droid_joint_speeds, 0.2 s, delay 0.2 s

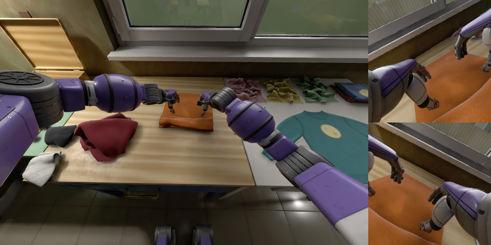R joints 65 26 -46 88 20 -59 48, 625 -95 820, 13 18 -98, 99 -1 14, 60, tips 15 9 124, 21 84 125, 4 84 126, -13 85 122. L joints 107 28 -112 78 42 -28 75, 640 49 819, 8 -20 -98, -96 24 -13, 60, tips 15 -9 124, 21 -85 125, 4 -84 125, -13 -85 121. Torso joints 421. Base. Head 0 53. Camera 165 0 1294, 61 0 -80, 0 -100 0

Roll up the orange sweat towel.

[-0.23, 0.06, 0.03, 0.25, -0.33, 0.07, 0.18, 0.37, 0.000, 0.000, 0.000, 0.000, 0.000, 0.000, 0.000, 0.000, 0.000, 0.000, 0.000, 0.000, -0.27, 0.19, 0.27, 0.31, -0.61, -0.18, 0.30, 0.37, 0.000, 0.000, 0.000, 0.000, 0.000, 0.000, 0.000, 0.000, 0.000, 0.000, 0.000, 0.000, 0.000, 0.000, 0.000, 0.00, 0.00, 0.00]
